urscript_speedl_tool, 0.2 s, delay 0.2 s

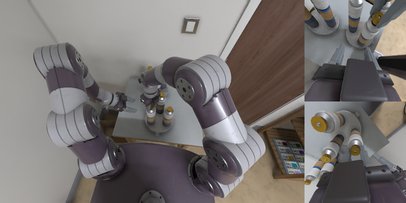R -8 597 356, 1 100 0, -71 0 -70, 30. L -111 635 381, 69 71 16, 23 1 -97, 62. Base. Camera 842, 0 84 54, 100 0 0

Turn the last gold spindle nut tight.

speedl(in_tool([0.000, 0.000, 0.000, 0.00, -0.01, -2.07]), a=5) # right
rq_move(134) # right
speedl(in_tool([0.000, -0.002, 0.001, 0.00, 0.00, 0.00]), a=5) # left
rq_move(87) # left
set_base([0.000, 0.000, 0.00])
